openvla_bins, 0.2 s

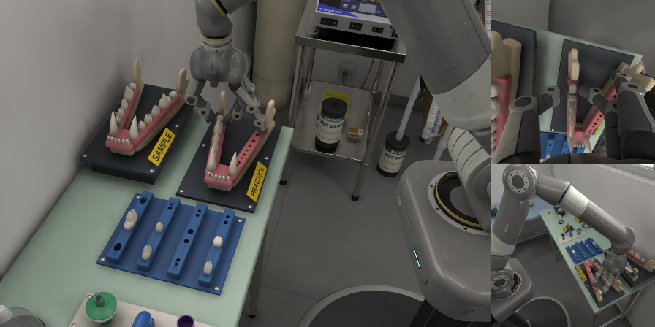R -56 -108 1080, 0 71 71, 100 6 -7, 18, tips 0 -24 175, 30 80 184, 0 18 177, -30 94 177. Base. Camera 746, 5 -72 -70

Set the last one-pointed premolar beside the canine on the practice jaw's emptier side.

128 128 128 128 128 128 39 128 128 129 128 129 128 128 130 129 128 128 128 128 128 128
